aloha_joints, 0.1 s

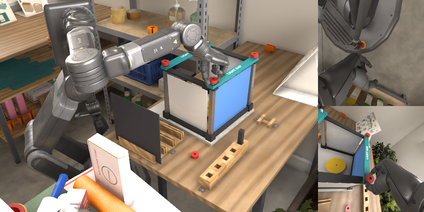R joints 83 98 -74 109 88 -59 10, 392 -488 1070, 2 1 -100, 100 6 2, 13, tips 14 27 124, 15 66 125, 7 45 63, -10 42 57, -22 42 51. L joints -2 15 -70 31 -25 -23 2, 56 308 388, 14 72 -68, -8 69 72, 27, tips 15 -17 124, 15 -76 126, 7 -44 74, -10 -40 66, -21 -39 59. Torso joints 335. Base. Camera -69 -1364 1629, 24 79 -56, 95 -32 -5
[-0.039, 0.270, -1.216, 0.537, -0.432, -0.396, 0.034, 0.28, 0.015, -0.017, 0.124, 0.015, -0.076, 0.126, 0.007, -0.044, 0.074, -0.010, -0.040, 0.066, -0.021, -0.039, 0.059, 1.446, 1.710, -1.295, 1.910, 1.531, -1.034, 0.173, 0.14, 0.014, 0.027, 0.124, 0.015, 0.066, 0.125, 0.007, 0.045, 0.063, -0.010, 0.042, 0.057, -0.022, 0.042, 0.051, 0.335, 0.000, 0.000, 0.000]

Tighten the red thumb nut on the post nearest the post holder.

[-0.039, 0.271, -1.216, 0.537, -0.431, -0.396, 0.033, 0.28, 0.015, -0.017, 0.124, 0.015, -0.075, 0.126, 0.007, -0.044, 0.074, -0.010, -0.040, 0.065, -0.021, -0.039, 0.059, 1.411, 1.674, -1.254, 2.039, 1.185, -1.205, 0.813, 0.00, 0.017, 0.038, 0.122, 0.016, 0.057, 0.123, 0.007, 0.044, 0.063, -0.010, 0.044, 0.056, -0.022, 0.042, 0.051, 0.335, 0.000, 0.000, 0.000]
